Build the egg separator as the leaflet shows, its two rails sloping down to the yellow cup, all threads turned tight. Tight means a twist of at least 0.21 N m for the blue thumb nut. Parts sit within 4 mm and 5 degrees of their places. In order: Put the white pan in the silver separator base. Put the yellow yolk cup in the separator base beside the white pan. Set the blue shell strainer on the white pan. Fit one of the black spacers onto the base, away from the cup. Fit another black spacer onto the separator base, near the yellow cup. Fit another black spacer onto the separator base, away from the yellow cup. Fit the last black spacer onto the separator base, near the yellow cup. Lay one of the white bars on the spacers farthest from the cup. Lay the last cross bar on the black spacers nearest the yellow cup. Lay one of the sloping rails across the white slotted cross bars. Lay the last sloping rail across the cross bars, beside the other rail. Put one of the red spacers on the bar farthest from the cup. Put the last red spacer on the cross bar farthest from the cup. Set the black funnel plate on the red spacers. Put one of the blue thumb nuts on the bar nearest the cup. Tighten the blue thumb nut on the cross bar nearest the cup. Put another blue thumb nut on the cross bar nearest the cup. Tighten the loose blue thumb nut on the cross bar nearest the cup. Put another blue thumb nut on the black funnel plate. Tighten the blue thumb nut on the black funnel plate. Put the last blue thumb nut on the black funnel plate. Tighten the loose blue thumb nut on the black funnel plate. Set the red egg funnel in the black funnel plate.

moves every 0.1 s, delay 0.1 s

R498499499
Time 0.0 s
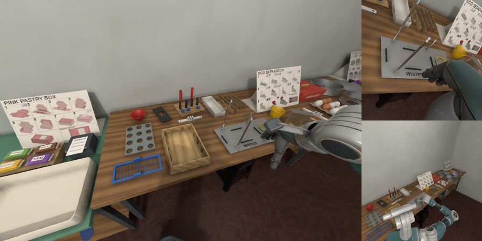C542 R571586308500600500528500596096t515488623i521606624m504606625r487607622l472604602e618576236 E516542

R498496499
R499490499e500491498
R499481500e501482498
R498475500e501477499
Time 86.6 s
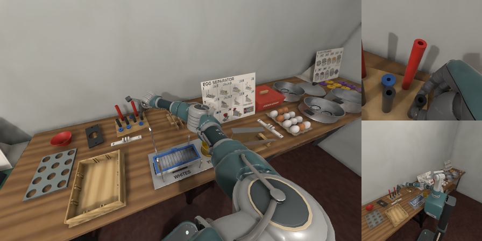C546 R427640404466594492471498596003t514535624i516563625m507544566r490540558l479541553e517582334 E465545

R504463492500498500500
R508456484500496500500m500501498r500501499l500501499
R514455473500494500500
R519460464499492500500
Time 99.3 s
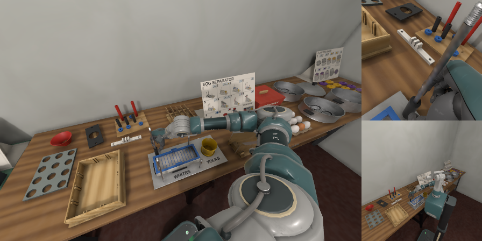C545 R466633335477595478424496565017t515524624i515569625m506543574r490540565l479540558e577575323 E465545

R503464502
R501479500
hold
R500499498
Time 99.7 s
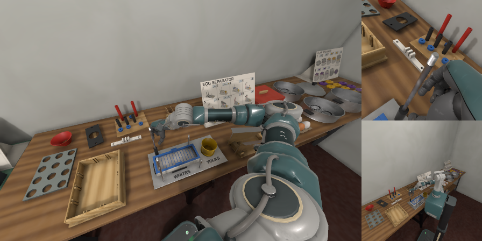C545 R467622336478595479424497565017t515524624i515569625m506543574r490540566l478539559e579570323 E465545

hold
R500498499t500498500i500502500
R502486509499500499500t500497500i500503500
R504470522498501498500
R506458531497502498500
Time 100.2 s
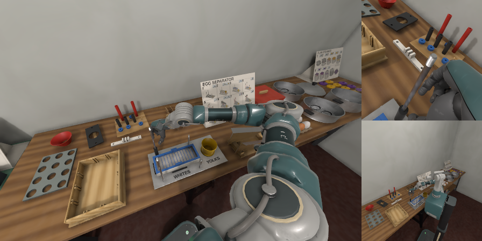C545 R468620337478595478424497565020t515522625i515571625m506543574r490540566l478539559e579569323 E465545

R507456532497502498500
R507457532497502497500
R505457532497503497500
R497462534498507497500
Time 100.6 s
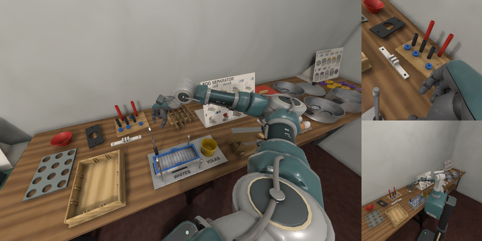C545 R471603351481595475426502567022t515521625i515572625m506543574r490540566l478539559e578565324 E465545

R489468535500511497500e474493516
R479481532502515497500e470495517
R473491526504517498500e468497516
R469501520505518498500e469500514
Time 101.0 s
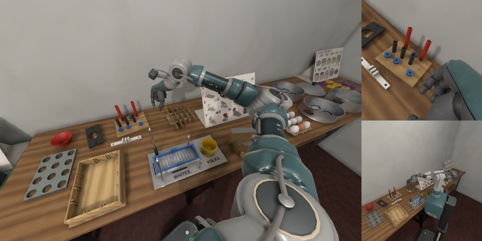C546 R467591365481595476436506576022t515521625i515572625m506543574r490540566l478539559e568562330 E465545

R468504518506519498500
R467507517506519498500
R466508517506519499500
R463511518506518500500
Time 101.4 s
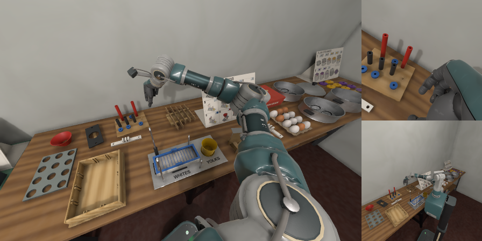C546 R454592374479597488457502590022t515521625i515572625m506543574r490540566l478539559e554562336 E465545

R460514521505518501500
R459518523503516502500
R458522524502513503500
R460525524501510504500
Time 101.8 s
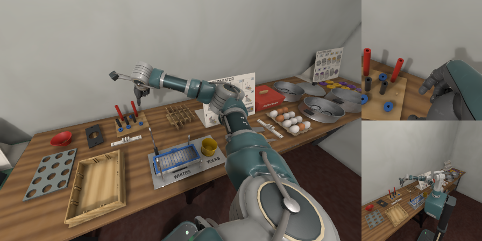C546 R439597384476597498480497598022t515521625i515572625m506543574r490540566l478539559e536564339 E465545

R462526523500508505500
R468523521499506506500
R473519517500504505500
R479516514500503504500
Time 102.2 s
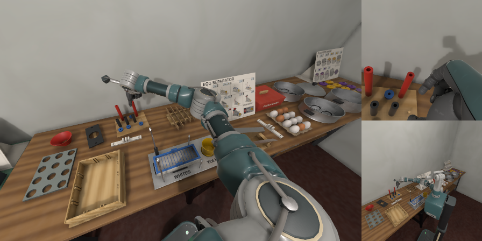C546 R424607394470595500492497600022t515521625i515572625m506543574r490540566l478539559e518568338 E465545

R482514510500503503500
R489509506
R495503501
R500499499501500501500
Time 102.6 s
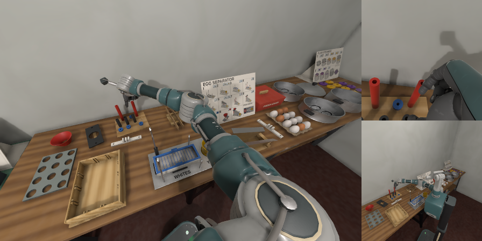C546 R416613399466594500496498600022t515521625i515572625m506543574r490540566l478539559e509570335 E465545

R500499498
hold
R499507498
R499525497
